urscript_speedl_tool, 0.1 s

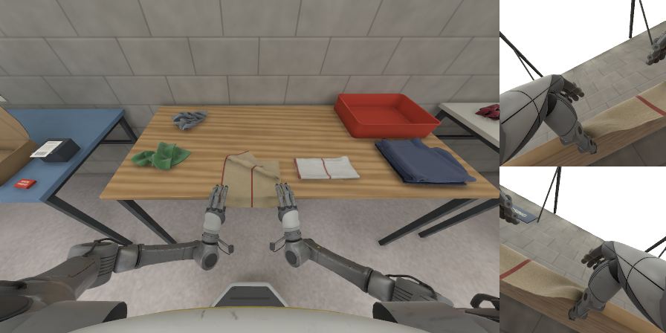R 121 611 374, -21 7 98, -2 -100 7, 96, tips 10 -5 134, 25 108 135, 6 107 135, -12 108 132. L -104 609 365, 21 7 97, -1 100 -7, 96, tips 10 5 134, 25 -108 135, 7 -107 135, -12 -108 131. Base. Head 0 49. Camera 622, 0 75 66, 100 0 0

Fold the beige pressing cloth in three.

speedl(in_tool([0.007, 0.037, -0.036, 0.00, 0.00, 0.00]), a=5) # right
rq_move(19) # right
set_thumb([0.000, 0.000, 0.000]) # right
set_index([0.000, 0.000, 0.000]) # right
set_middle([0.000, 0.000, 0.000]) # right
set_ring([0.000, 0.000, 0.000]) # right
speedl(in_tool([0.009, -0.036, -0.034, 0.00, 0.00, 0.00]), a=5) # left
rq_move(18) # left
set_thumb([0.000, 0.000, 0.000]) # left
set_index([0.000, 0.000, 0.000]) # left
set_middle([0.000, 0.000, 0.000]) # left
set_ring([0.000, 0.000, 0.000]) # left
set_base([0.000, 0.000, 0.00])
set_head([0.00, 0.00])
